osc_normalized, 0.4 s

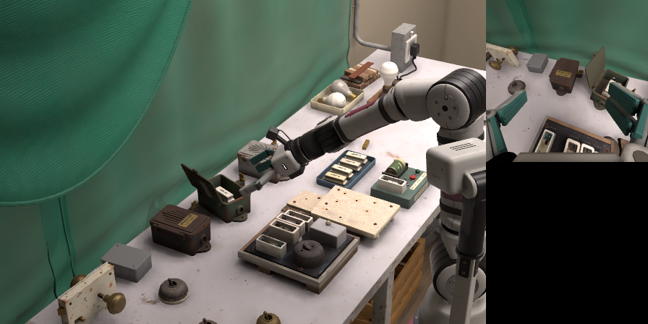R 860 21 203, 76 29 -58, 34 -94 -2, 120. Camera -75 1382 1236, 49 -70 -51, -83 -56 -3

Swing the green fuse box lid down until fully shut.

[0.280, -0.034, -0.199, -0.013, 0.053, -0.356, -1.00]
